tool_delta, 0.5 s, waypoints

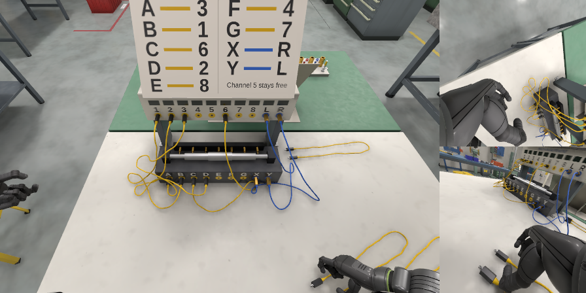R 286 641 45, -32 92 -24, -53 4 85, 24, tips 14 14 90, 13 65 92, 5 37 63, -8 34 55, -18 33 50. L -441 438 230, 92 16 36, 18 -98 0, 23, tips 14 -15 91, 14 -64 92, 6 -37 62, -8 -34 55, -18 -33 50. Base. Head 0 53. Camera 677, 0 80 61, 100 0 0

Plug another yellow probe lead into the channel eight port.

R494504510500500500495t500504500i500495500m500500500r500500501l500500500 L500500500500500500501t500501501i500500500m500500500r500500499l500500500 B500500500
